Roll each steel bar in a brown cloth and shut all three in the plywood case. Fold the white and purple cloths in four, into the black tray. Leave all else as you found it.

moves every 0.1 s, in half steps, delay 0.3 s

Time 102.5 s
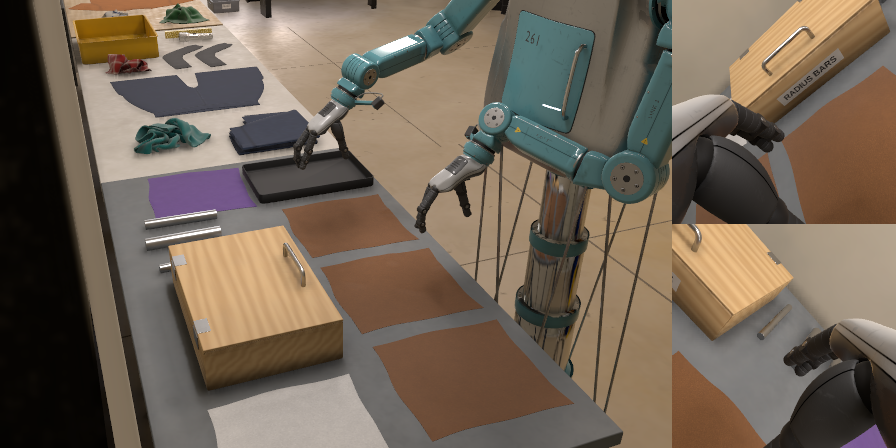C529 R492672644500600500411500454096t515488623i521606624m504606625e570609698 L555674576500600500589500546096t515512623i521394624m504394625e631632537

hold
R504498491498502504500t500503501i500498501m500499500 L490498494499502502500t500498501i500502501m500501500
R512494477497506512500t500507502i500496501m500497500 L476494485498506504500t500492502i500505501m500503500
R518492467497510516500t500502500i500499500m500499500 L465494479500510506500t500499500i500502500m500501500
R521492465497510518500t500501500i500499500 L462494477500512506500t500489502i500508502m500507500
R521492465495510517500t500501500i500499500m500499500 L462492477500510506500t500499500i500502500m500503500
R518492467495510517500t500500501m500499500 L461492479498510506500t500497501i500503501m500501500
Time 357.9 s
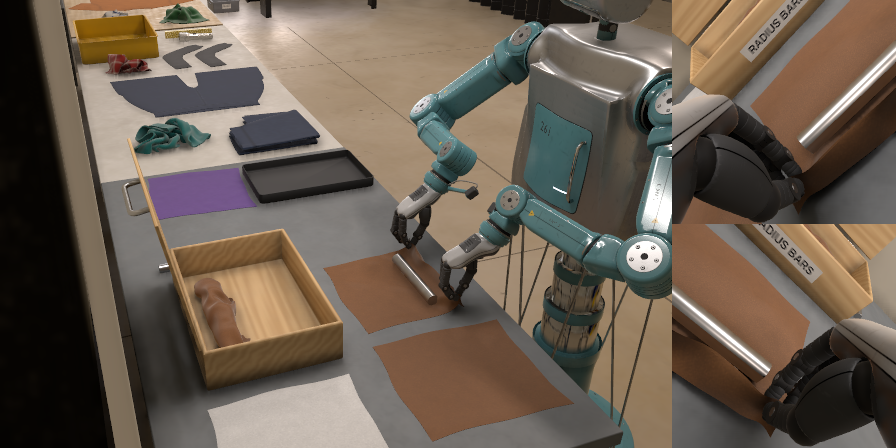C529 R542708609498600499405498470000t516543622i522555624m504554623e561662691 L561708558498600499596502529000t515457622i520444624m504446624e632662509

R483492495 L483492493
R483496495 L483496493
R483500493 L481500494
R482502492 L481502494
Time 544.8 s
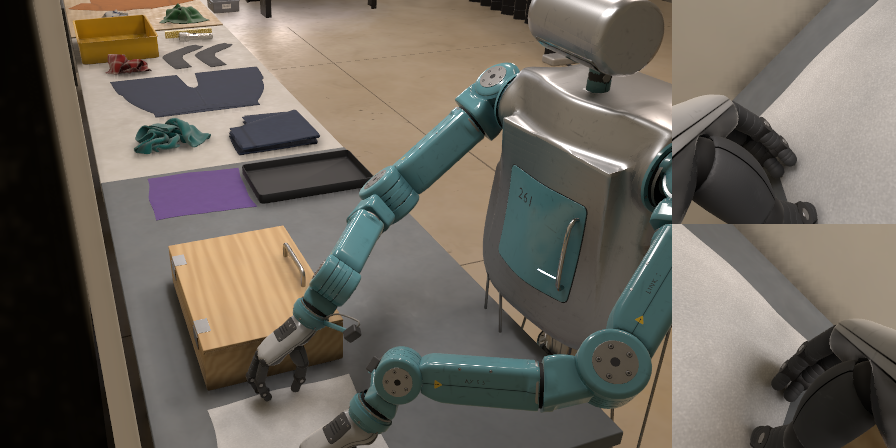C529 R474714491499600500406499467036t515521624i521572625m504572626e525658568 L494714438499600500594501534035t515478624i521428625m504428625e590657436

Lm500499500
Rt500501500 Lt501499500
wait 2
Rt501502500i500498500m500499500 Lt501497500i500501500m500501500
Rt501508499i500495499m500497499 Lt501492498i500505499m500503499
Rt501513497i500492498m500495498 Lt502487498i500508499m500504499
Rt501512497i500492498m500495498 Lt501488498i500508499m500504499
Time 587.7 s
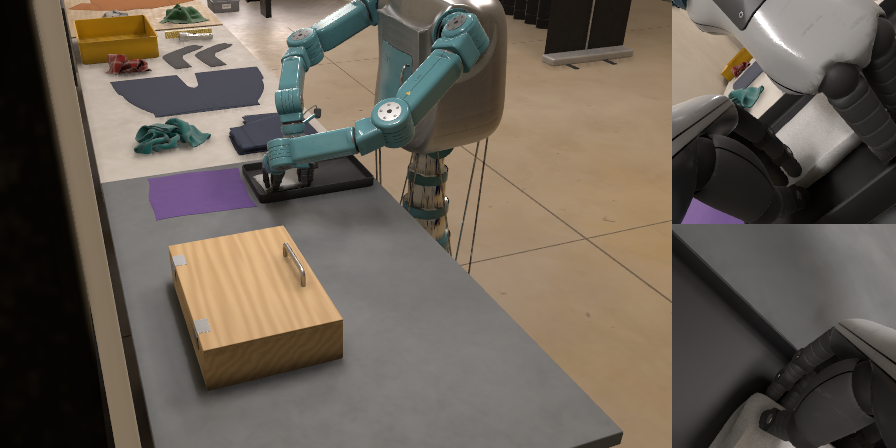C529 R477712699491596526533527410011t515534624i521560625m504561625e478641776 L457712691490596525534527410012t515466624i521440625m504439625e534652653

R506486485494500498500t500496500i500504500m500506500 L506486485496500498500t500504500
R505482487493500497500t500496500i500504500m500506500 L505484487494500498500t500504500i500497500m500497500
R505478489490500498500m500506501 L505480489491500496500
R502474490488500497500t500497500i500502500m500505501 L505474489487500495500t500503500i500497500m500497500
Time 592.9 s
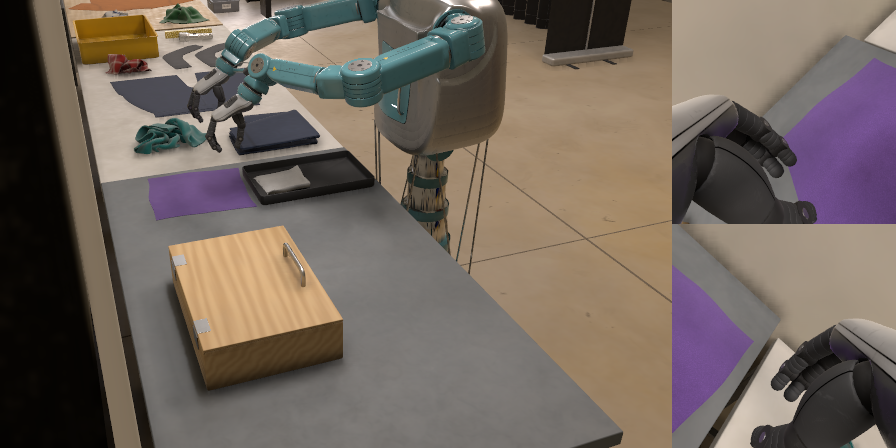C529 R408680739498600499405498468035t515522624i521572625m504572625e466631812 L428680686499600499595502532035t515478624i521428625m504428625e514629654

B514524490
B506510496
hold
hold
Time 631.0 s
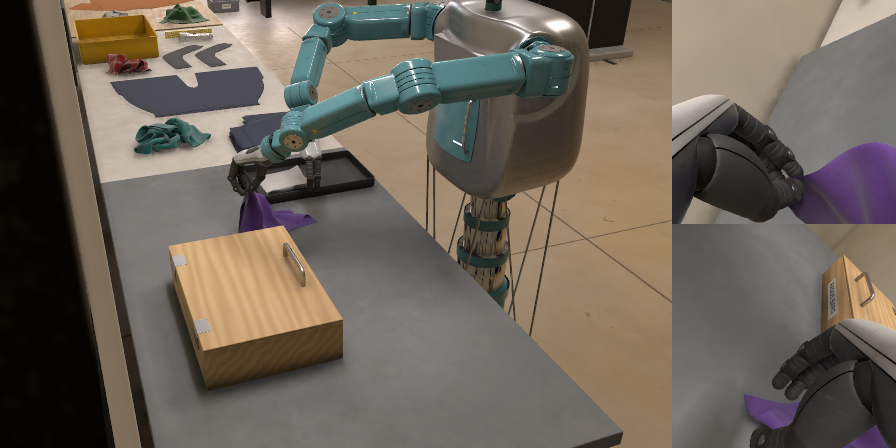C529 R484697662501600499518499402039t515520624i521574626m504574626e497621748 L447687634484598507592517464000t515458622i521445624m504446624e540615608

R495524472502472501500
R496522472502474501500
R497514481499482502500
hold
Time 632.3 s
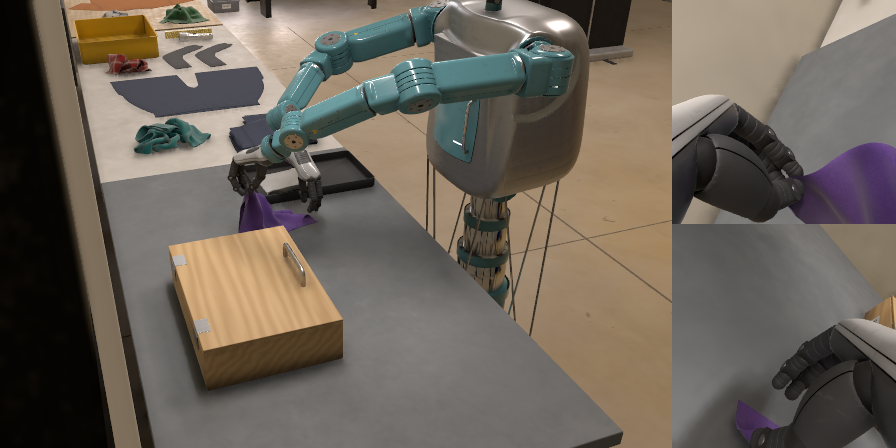C529 R483706653500600499546499411039t515520624i521574626m504574626e499633733 L447687634484598507592518464000t515458622i521445624m504446624e540615608

R495520496500498500500t500502500m500499500
R497518497t500501500
R498516499500498500500
R501512498
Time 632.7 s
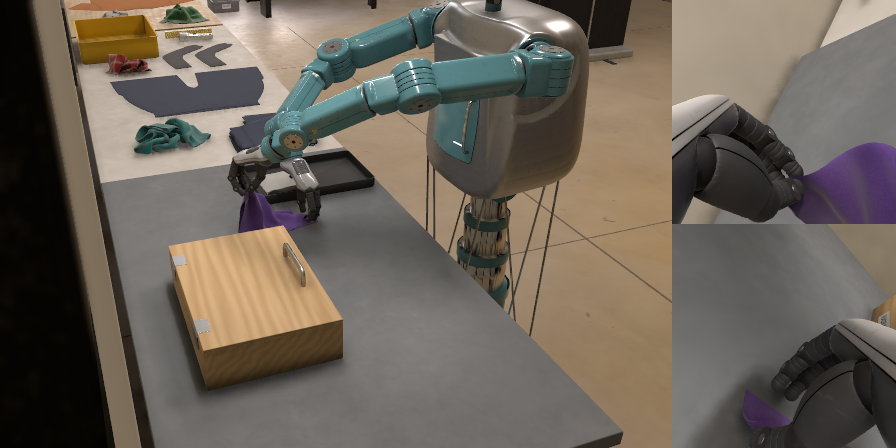C529 R481712652500600499547499412037t515521624i521572626m504573626e500636728 L447687634484598507592518464000t515458622i521445624m504446624e540615608

R501508498
hold
hold
Rt500502500i500498500m500498500
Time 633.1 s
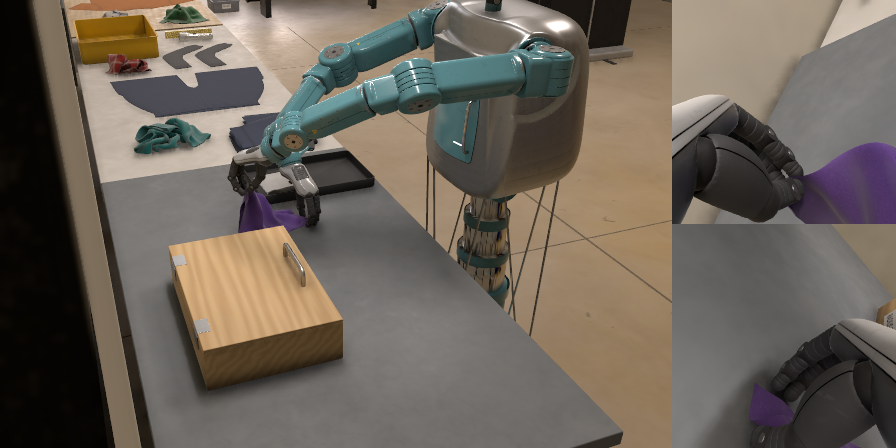C529 R481715651501600499549499413036t515521624i521572626m504572625e502639726 L447687634484598507592518464000t515458622i521445624m504446624e540615608

Rt500504499i500496499
Rt500509499i500493499m500497499
Rt501517496i500489497m500494498
Rt501521494i500487496m500492497
Rt501518494i500488496m500492498
Rt501508498i500494499m500496500
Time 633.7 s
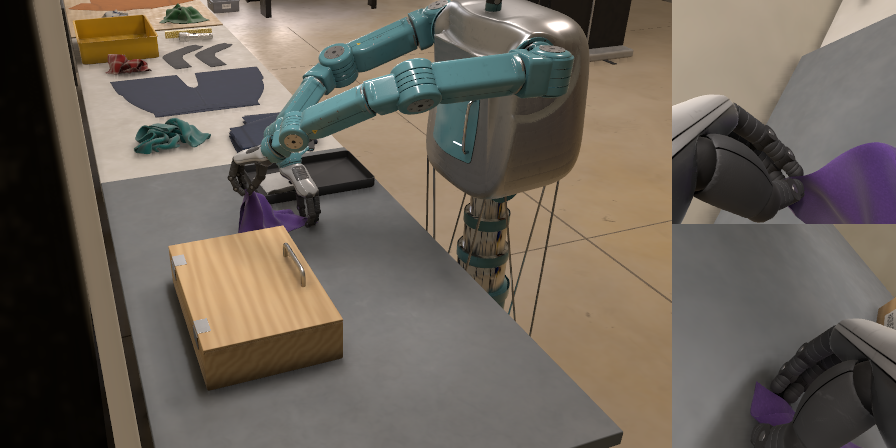C529 R481715651500600499549499413030t516525624i521568625m504570625e502639725 L447687634484598507592518464000t515458622i521445624m504446624e540615608

Rt500501501m500497501
Rt500497502i500500501m500499501
Rt500497502i500500501m500499500
Rt500496502i500501501m500499500
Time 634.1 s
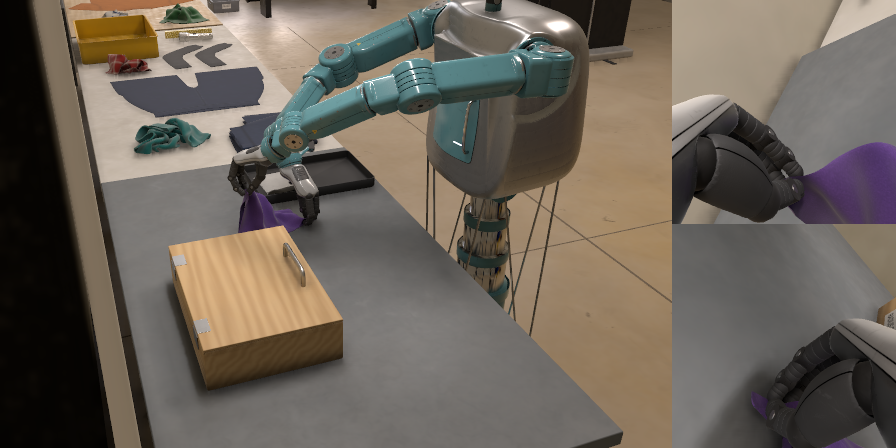C529 R481715651501600499549499413000t517544619i521555621m504562623e502639725 L447687634484598507592518464000t515458622i521445624m504446624e540615608

Rt499496502i500501501
Rt499494502i500503501m500501501
Rt499491503i500505502
R499502502t499491503m500501501
Rt500496502m500501501
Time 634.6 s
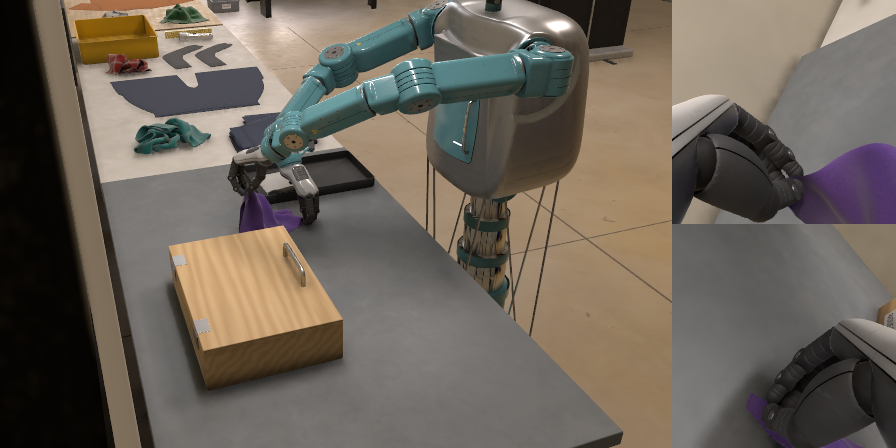C529 R481715651501600499549499413003t516540621i521556623m504560624e502639725 L447687634484598507592518464000t515458622i521445624m504446624e540615608

Rt500503500i500497499m500499500
Rt500499500i500499500m501500500
Rt500497501m500499500
hold
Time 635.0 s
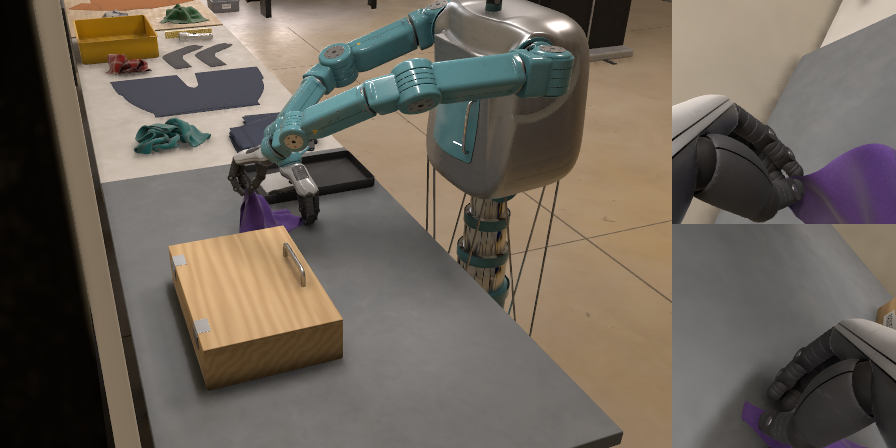C529 R481715651501600499549499413012t515535624i521561625m504562625e502639726 L447687634484598507591518464000t515458622i521445624m504446624e540615608

Rt500496501
Rt500496501
Rt500499501i500498500m500498500
Rt500502501i500495500m500495500
Rt500503501
Rt500504500i500495500m500495500
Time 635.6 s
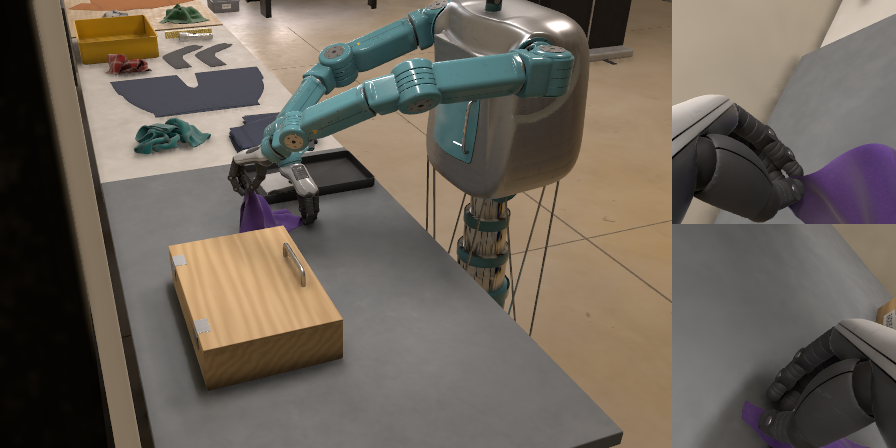C529 R481715651500600499549499413010t515535624i521560625m504561625e502639726 L447687634484598507592518464000t515458622i521445624m504446624e540615608

Rt500505500i500495500m500495500
Rt500505500i500495500m500495500
Rt500505500i500494499m500495500
Rt500506500i500494499m500495500
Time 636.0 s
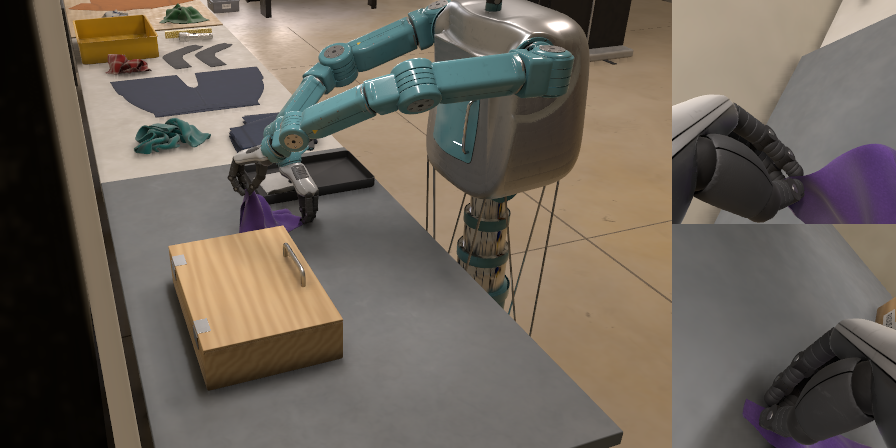C529 R481715652500600499548499413001t515539625i521555626m504555625e502639726 L447687634484598507591518464000t515458622i521445624m504446624e540615608

Rm500495500
Rt500507497i500494498m500498499
Rt501516495i499489496m501494498
Rt502523491i498485493m501493496
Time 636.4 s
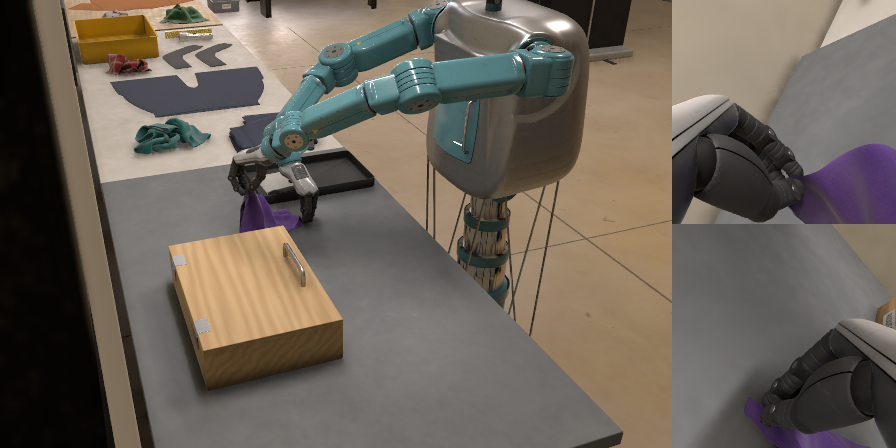C529 R481714652500600499548499413000t515541626i521551626m504549626e502639726 L447687634484598507591518464000t515458622i521445624m504446624e540615608

Rt502524491m501493496
hold
hold
R503496499t502519493i498487495m500496498
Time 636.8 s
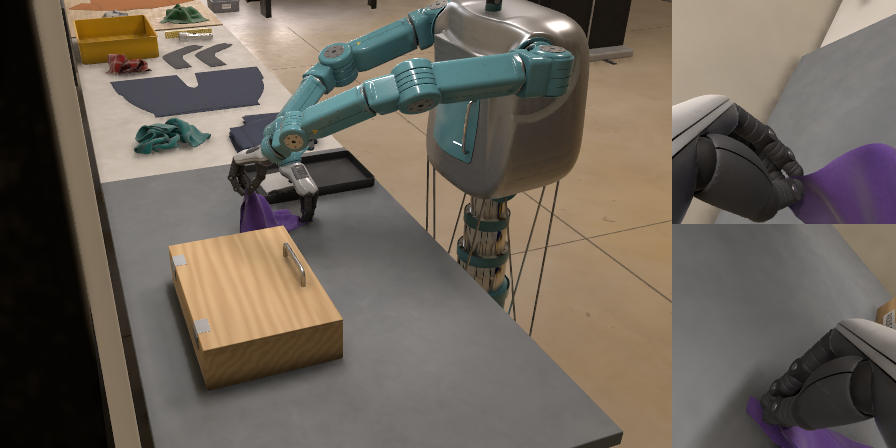C529 R481715652500600499548499413000t514544625i522549625m504546625e502639726 L447687634484598507592518464000t515458622i521445624m504446624e540615608

R502486501500502500500t502511496i498491497m500499499
R502478501500506500500t501497499i499501499m500508501
R502476501500506500500t500498500i498500500m500503500
R499478502500512500500t500495499i500504499m500507500
R499482502500520500500t500498499i499501499m500503500
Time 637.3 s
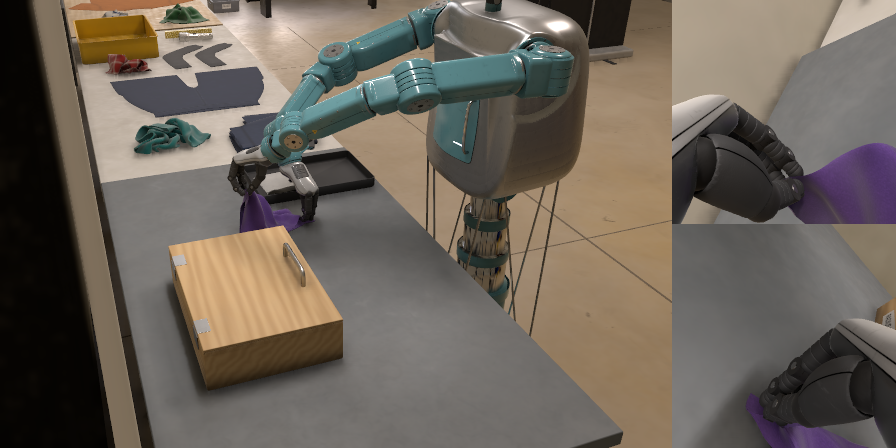C529 R481713652500600499547499412000t515544625i523551626m504547625e501637728 L447687634484598507592518464000t515458622i521445624m504446624e540615608

R500482504500526500500t500493499i500507499m500508500
R500482504500526500500t500498500i499503500m500502500
R500482506498526499500t500493500i500507500m500507500e490468524
R500482506498526499500t500496500i500503500m500503500
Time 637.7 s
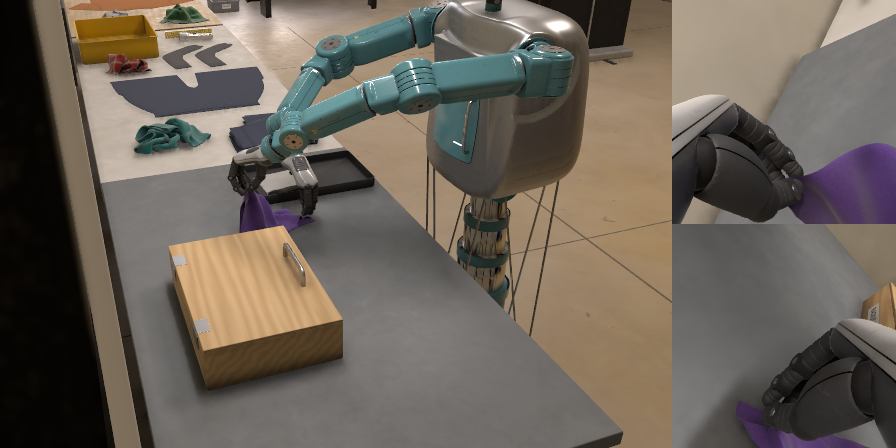C529 R481709652500600499539499408000t515540624i522553625m504553625e499634731 L447687634484598507591518464000t515458622i521445624m504446624e540615608

R500484506500524500500t500491500i500508500m500508500
R499486508501524498500t500497500i500503500m500503500
R499486508501524498500t501493500i500507500m500507500
R499486508500524500500t501491500i500509500m500509500
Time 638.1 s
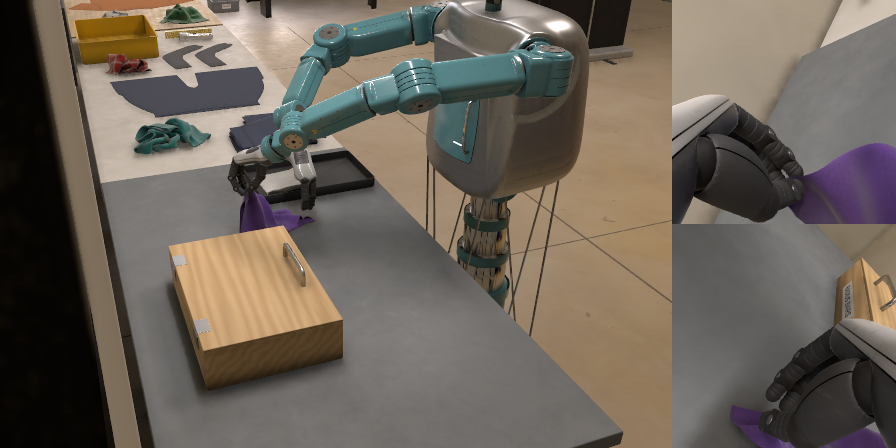C529 R481704653500600499518499402012t515534624i521560625m504560625e497626738 L447687634484598507591518464000t515458622i521445624m504446624e540615608

R500492504500516500500
hold
hold
hold
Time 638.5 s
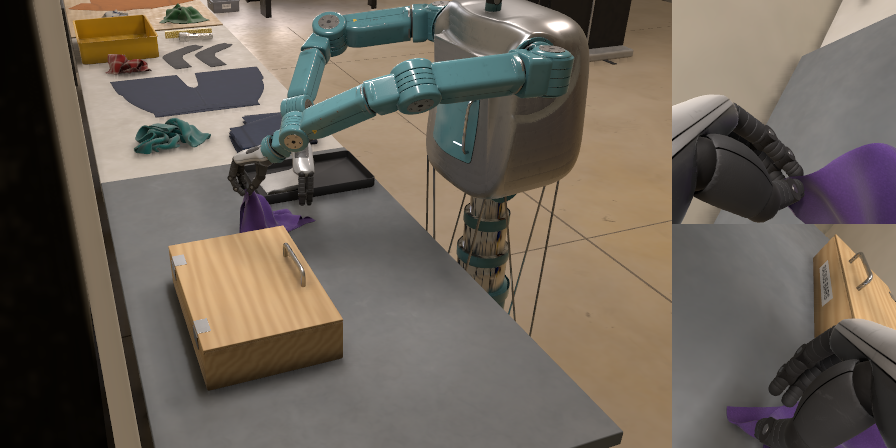C529 R481702655500600499501499400030t515525624i521569625m504569625e496619740 L447687634484598507592518464000t515458622i521445624m504446624e540615608

hold
R500506496500516500500
R500512494500532500500t500501500i500499500m500499500e499464476
R501512492500536500500t500504500e501464472
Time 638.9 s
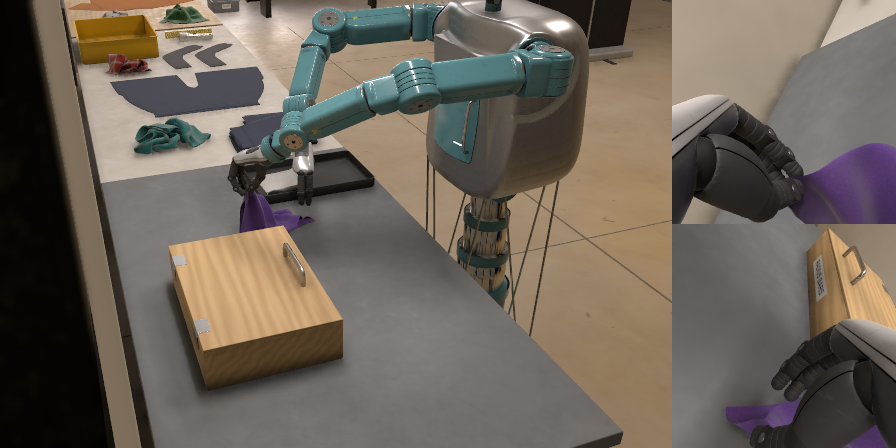C529 R481702655500600499500499400036t515521624i521572625m504572625e496619740 L447687634484598507592518464000t515458622i521445624m504446624e540615608

R506512492500534500500t500501500e500498489
R504512491500536500500e501536513
R499512493500540500500
R497510492500540500500
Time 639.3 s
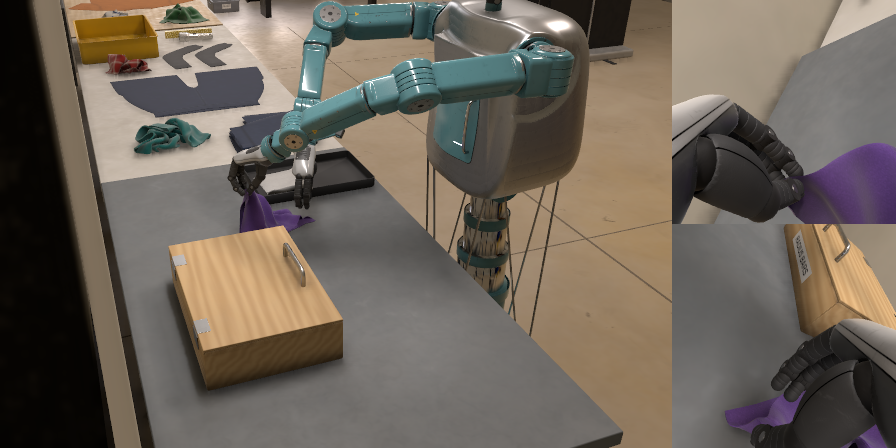C529 R481704653500600499480499402033t515523624i521571625m504571625e496614735 L447687634484598507592518464000t515458622i521445624m504446624e540615608

R499512491499540502500
R502512490499540502500
R502512490500540500500
R502514490500538500500t500502500i500499500
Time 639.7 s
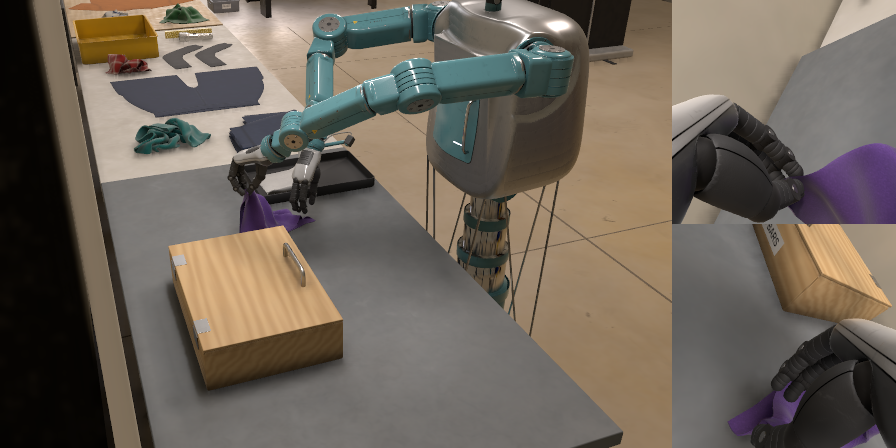C529 R481706652500600500453500412034t515523624i521571625m504571625e496622738 L447687634484598507591518464000t515458622i521445624m504446624e540615608

R501514492499536502500t500500501i500500501
R500508494499526502500t500502500i500499500
R501502498t500499500i500500501
Ri500500499
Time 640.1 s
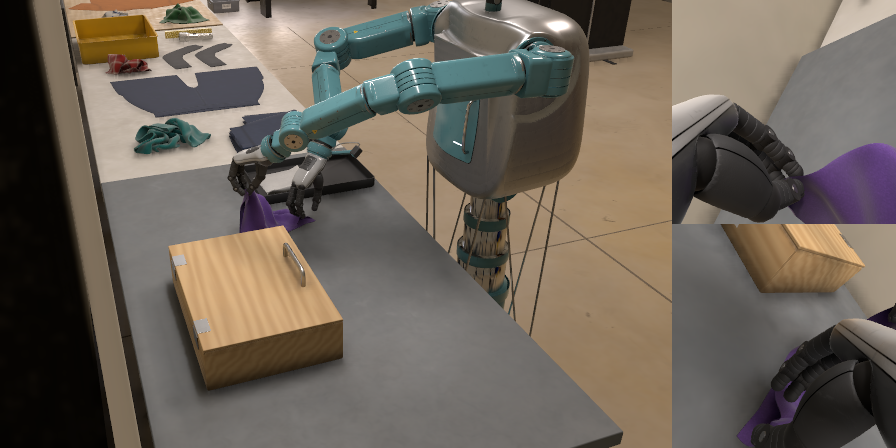C529 R482709650500600500430499429033t515523624i521571625m504571625e498631736 L447687634484598507592518464000t515458622i521445624m504446624e540615608

Ri500501500
hold
R500506500
R500516500500502500500i500499500e501502492
R500522500500504500500i500499500e504508491
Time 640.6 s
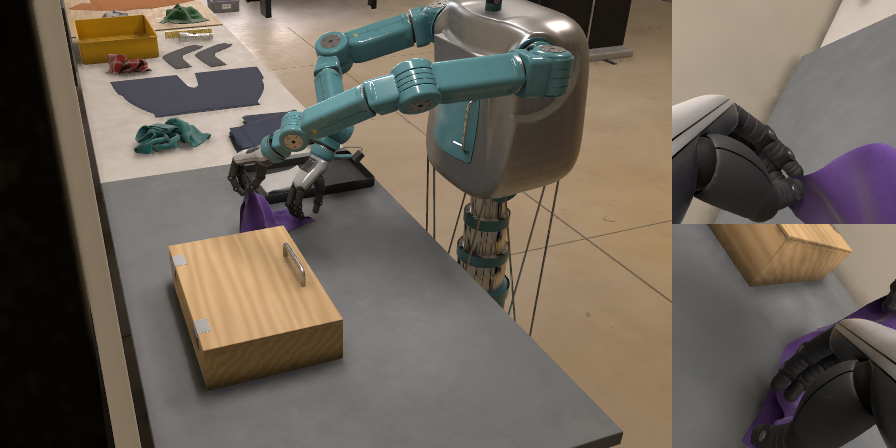C529 R482710649499600499424499435033t515523624i521571625m504571625e499633734 L447687634484598507592518464000t515458622i521445624m504446624e540615608

R500520500500504500500
R500518500500504500500
R500512500
R500506500
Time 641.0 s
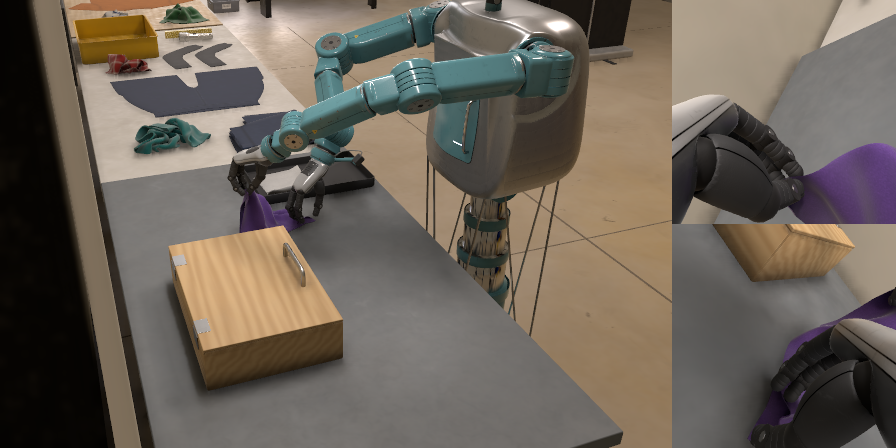C529 R482712649499600499424499435034t515523624i521571625m504571625e499634733 L447687634484598507592518464000t515458622i521445624m504446624e540615608

R500504500
Rm500500501
hold
hold
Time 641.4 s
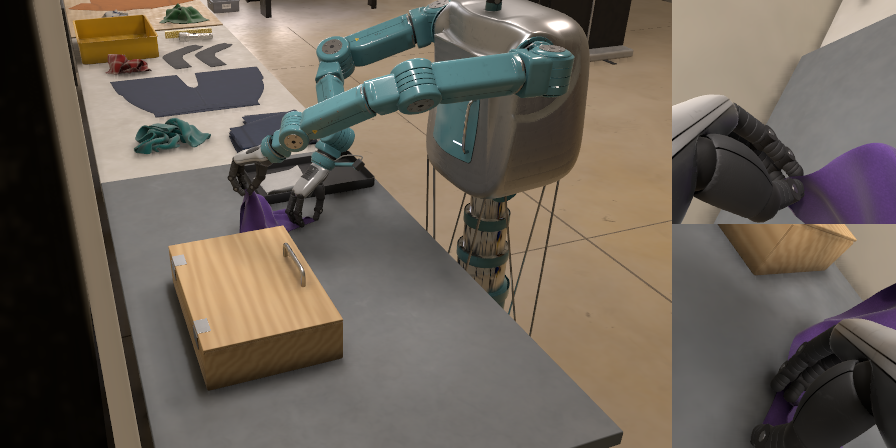C529 R482715649498600499422498437033t515523624i521571625m504570625e500636732 L447687634484598507591518464000t515458622i521445624m504446624e540615608

R502504501501500498500t500501500i500499500
Rt500507499i500495499m500499500
Rt501513497i500491498m500497499
Rt501514497i500491498m500496499
Rt501512497i499493498m500495499
Rt500506499
Rt500504500i500497500m500496500
Rt500500501
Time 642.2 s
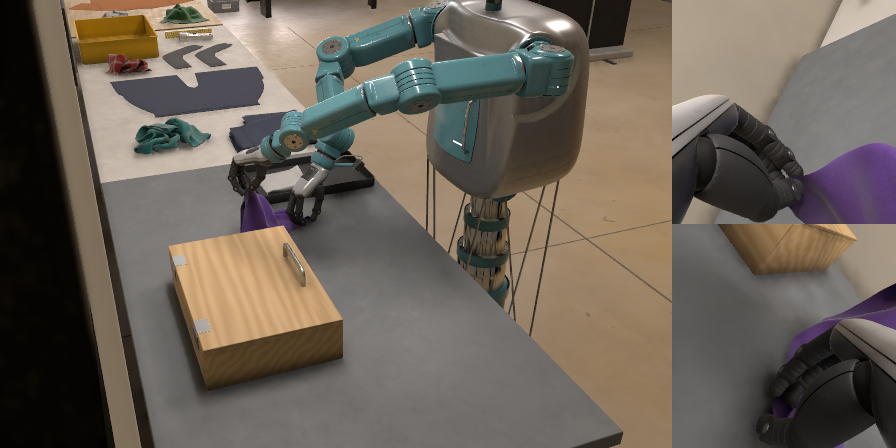C529 R482715649499600499422499437017t516533622i521563624m504568624e500636732 L447687634484598507592518464000t515458622i521445624m504446624e540615608

Rt500502500i500498500m500497500
Rt499500500i500499500
Rt499499501m500499501
Rt499497501i500501501
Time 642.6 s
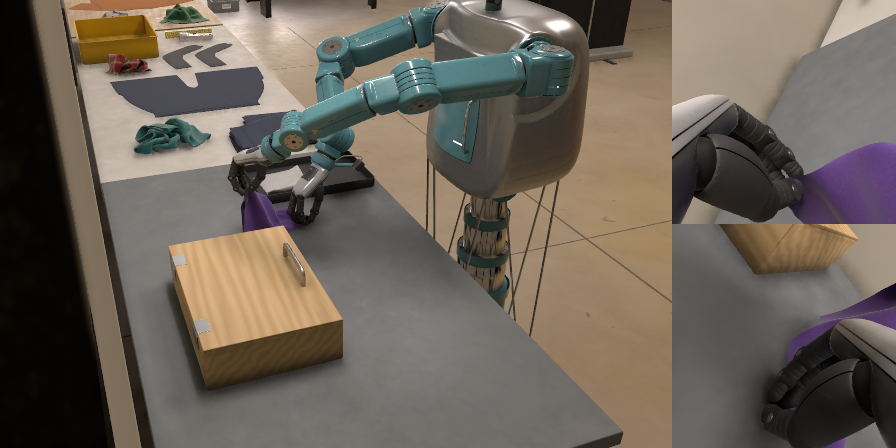C529 R482715649499600500422499437006t516539622i521558623m504562623e500636732 L447687634484598507592518464000t515458622i521445624m504446624e540615608

Rt500501500i500499500m500499501
Rt500504499i500497500m500498500
Rt501508497i500494498m500496499
Rt501509497i500494498m500496499
Rt500505498i500496499m500497500
Rt500502500i500498500m500499501
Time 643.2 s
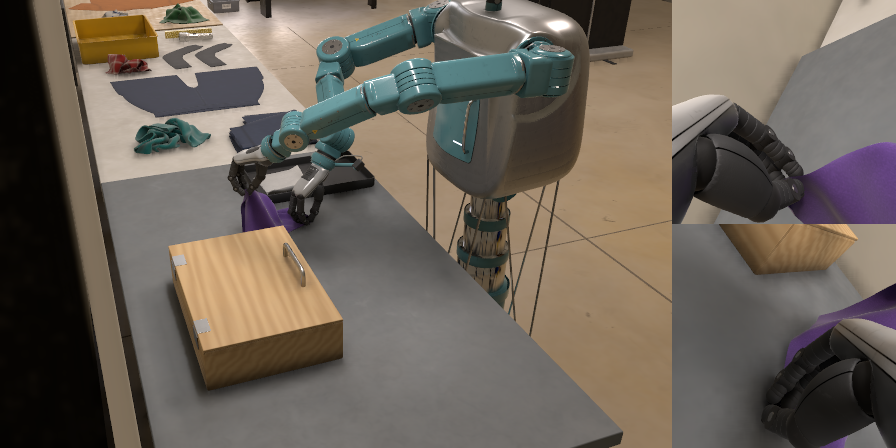C529 R482715649499600500422499437002t516541622i521556623m504560624e500636732 L447687634484598507592518464000t515458622i521445624m504446624e540615608

Rt500500501i500499500
Rt500498501m500501501
Rt500497501i500500501
Rt500496501i500501501
Rt500496501i500502501m500502501
Rt500496501
Rt500498501
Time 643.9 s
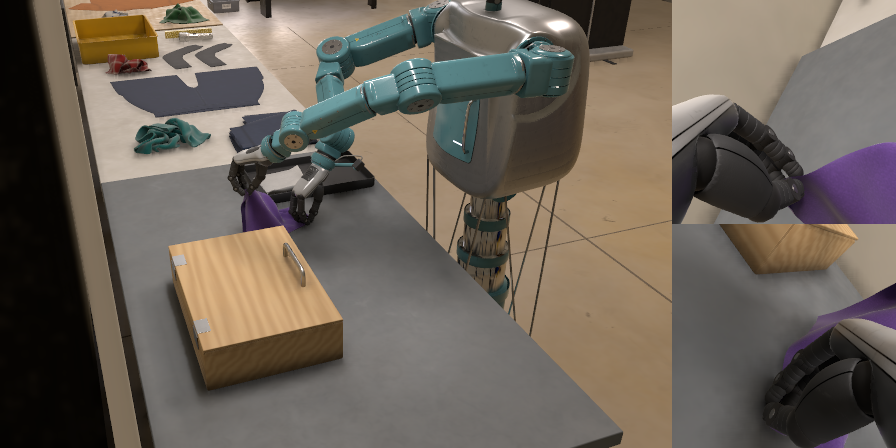C529 R482715649499600500422499437000t516541622i521555624m504556623e500636732 L447687634484598507592518464000t515458622i521445624m504446624e540615608

Rt500504499i500497499m500500501
Rt501511497i499493498m500498500
Rt501514495i499491496m500497499
Rm500497499
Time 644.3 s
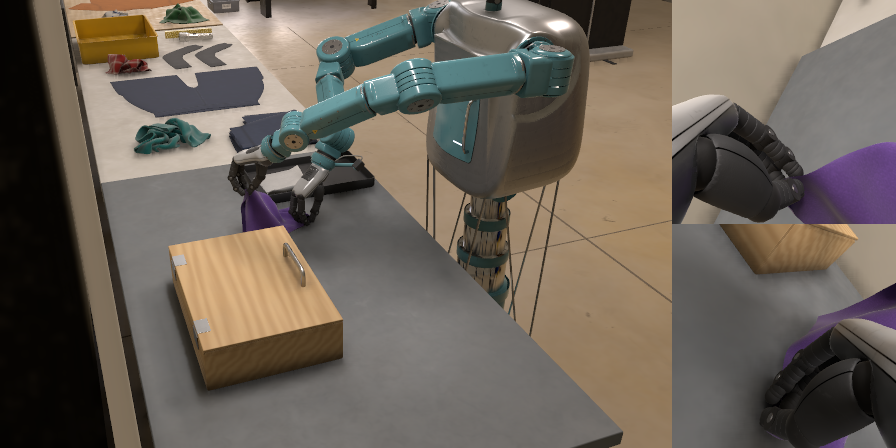C529 R482715649499600500422499437004t516538623i521556625m504557624e500636732 L447687634484598507592518464000t515458622i521445624m504446624e540615608

Rt501510496i500493497m500497499
Rm500498500
hold
Ri499492497
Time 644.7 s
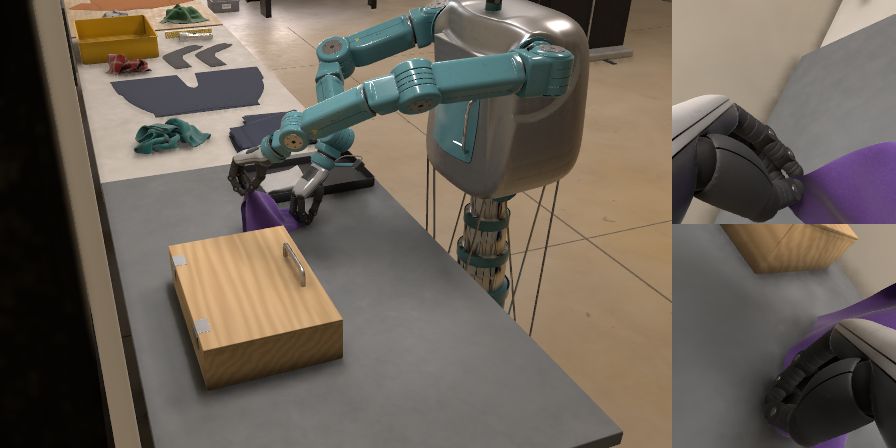C529 R482715649499600500422499437000t515544621i520553623m504554623e500636732 L447687634484598507592518464000t515458622i521445624m504446624e540615608

hold
R500498500m500499500
R497490501 L500498500
R497482501
R498476499t502509497i500491497 L501496498
R497472501 L502494496e501498492
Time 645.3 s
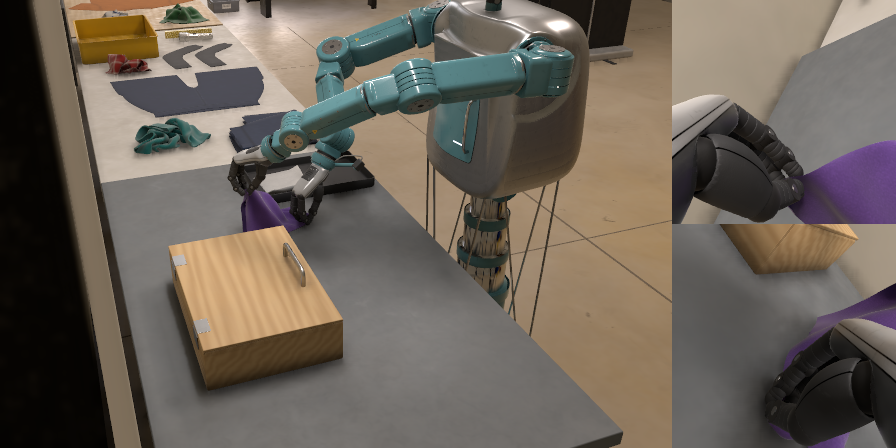C529 R482715649499600500422499437000t515545621i520553624m504552623e500636732 L447687634484598507592518464000t515458622i521445624m504446624e540615608

R499466502497498501500m500499500 L502490494500496500500e502490490
R498460504t502510496i499491496m500498499 L504486491500494500500e505478489
R495454507499496502500t500496503i500499501m500500502 L506476485500494500500e504468486
R494450508499496502500t500497503i500498501m500499502 L510472482500492500500e508462482
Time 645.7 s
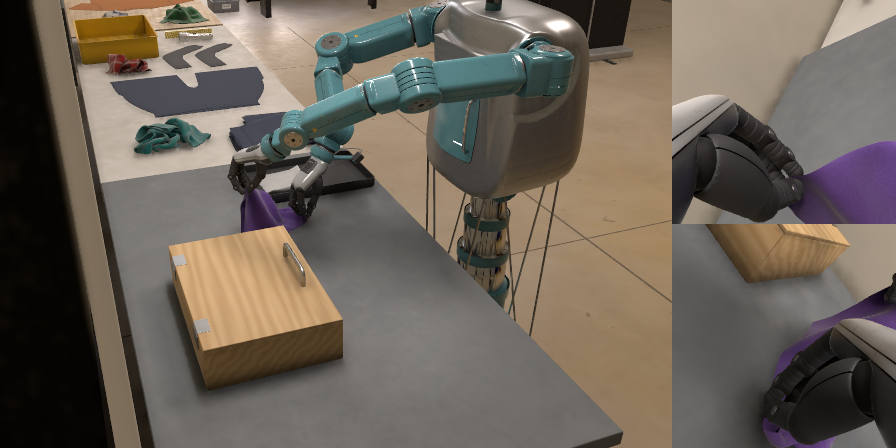C529 R481709650499600499423498436000t515545622i521553624m504552623e499633734 L447685633484598507592517465000t515458622i521445624m504446624e541614607

R496446509499496502500t500499502i500497501m500498502 L510468480500492500500e510458482
R495444511497496503500t501505498i500495498m500498499 L512466481500494500500e510460482
R496452509t502514495i499490496m500495498 L511470483499494497500e509464489
R496476505500498500500 Le505484493
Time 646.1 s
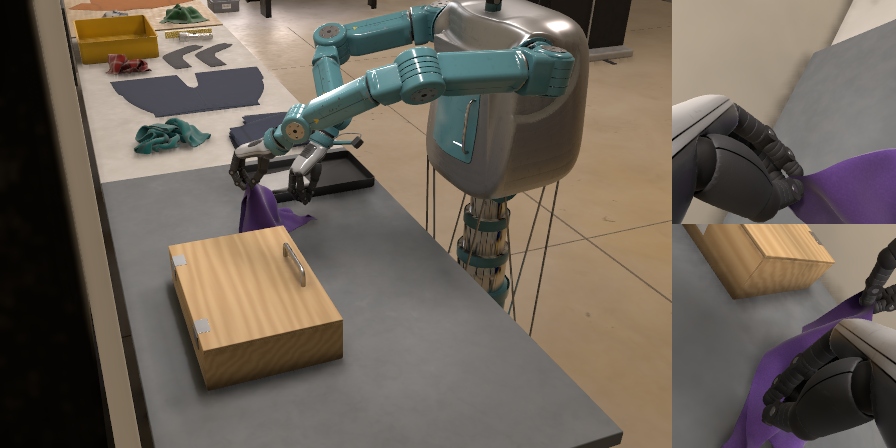C529 R481699651498600498424497435000t515541625i521553626m504552625e497628737 L448681630483598506593518469000t515458622i521445624m504446624e541608604

R499494502t501505499i499496499m500499500 L502496496
Rt501503499i500497499
Rt501502499i500497499
hold
